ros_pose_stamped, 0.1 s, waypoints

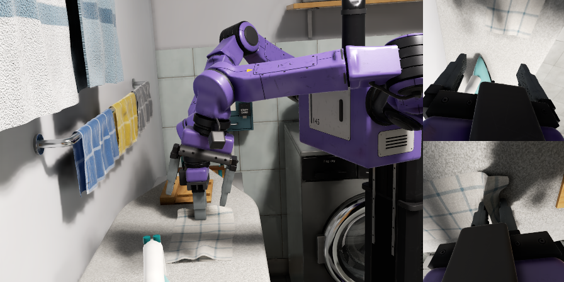R 514 16 154, 2 6 -100, -39 -92 -6, 24. L 594 263 299, 24 -10 -96, -89 37 -26, 94. Base. Camera 852 1120 612, -32 -92 -23, -94 34 -7
right_pose: {position: {x: 0.5138, y: 0.0156, z: 0.1536}, orientation: {x: -0.980, y: 0.199, z: -0.004, w: 0.030}}
right_gripper: {position: 0.0241}
left_pose: {position: {x: 0.5944, y: 0.2631, z: 0.2994}, orientation: {x: -0.548, y: 0.826, z: -0.110, w: 0.074}}
left_gripper: {position: 0.0940}
base: {forward: 0.0000, left: 0.0000, turn_left: 0.000}

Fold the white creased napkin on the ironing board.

right_pose: {position: {x: 0.5119, y: 0.0120, z: 0.1527}, orientation: {x: -0.980, y: 0.199, z: -0.004, w: 0.028}}
right_gripper: {position: 0.0206}
left_pose: {position: {x: 0.5943, y: 0.2627, z: 0.2989}, orientation: {x: -0.549, y: 0.826, z: -0.108, w: 0.072}}
base: {forward: 0.0000, left: 0.0000, turn_left: 0.001}
